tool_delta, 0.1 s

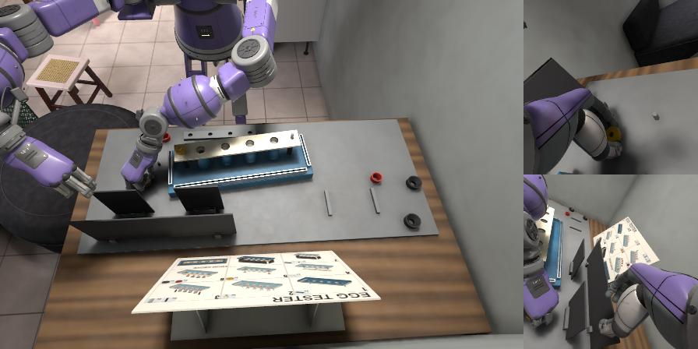R -394 563 293, 0 100 0, 88 0 -48, 38, tips 15 20 124, 24 73 126, 6 74 125, -10 40 66. L -344 770 412, 0 100 0, 66 0 75, 25, tips 15 -24 124, 24 -63 125, 6 -65 125, -10 -40 66. Base. Camera 797, 1 87 49, 100 -1 0

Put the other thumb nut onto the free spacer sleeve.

R500500500500500500501t499500501i500501500m500501500r500500500 L500500500500500500484t500495499i499502499m500502500r500500497
